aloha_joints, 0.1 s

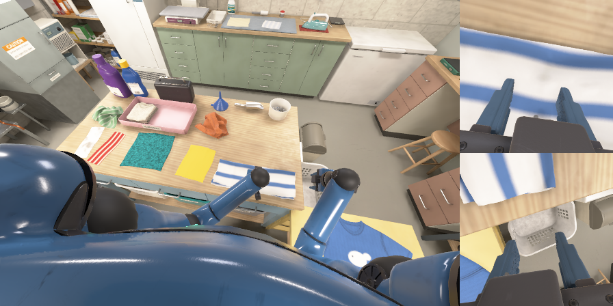R joints 19 -3 125 7 -103 -108, 443 -318 111, 34 0 -94, 94 1 34, 48. L joints -45 4 103 -18 -88 43, 446 -47 46, 44 1 -90, 1 -100 -1, 56. Torso joints 787. Base. Camera 98 14 798, 52 11 -85, 21 -98 0
[-0.779, 0.069, 1.791, -0.321, -1.535, 0.746, 0.60, 0.340, -0.060, 2.183, 0.114, -1.795, -1.876, 0.51, 0.787, 0.000, 0.000, 0.000]

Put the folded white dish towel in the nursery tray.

[-0.778, 0.068, 1.785, -0.320, -1.528, 0.747, 0.60, 0.339, -0.060, 2.183, 0.114, -1.795, -1.876, 0.51, 0.787, 0.000, 0.000, 0.000]
